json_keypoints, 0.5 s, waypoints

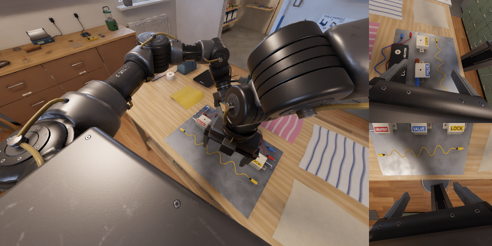R 316 23 272, 0 0 -100, 0 -100 0, 110. L 552 55 197, -37 -61 -70, -90 42 11, 110. Base. Camera 113 39 639, 51 32 -80, 53 -85 0
{"right": {"points": [315.8, 22.7, 392.1, 315.7, 87.6, 272.1, 315.7, -42.4, 272.1]}, "left": {"points": [596.6, 128.4, 281.0, 493.8, 82.2, 203.9, 611.1, 28.0, 189.7]}, "base": [0.0, 0.0, 0.000]}

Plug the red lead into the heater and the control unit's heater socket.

{"right": {"points": [315.8, 22.9, 392.1, 315.8, 87.9, 272.1, 315.8, -42.1, 272.2]}, "left": {"points": [625.6, 154.5, 335.4, 558.4, 173.4, 218.2, 670.2, 107.1, 215.5]}}
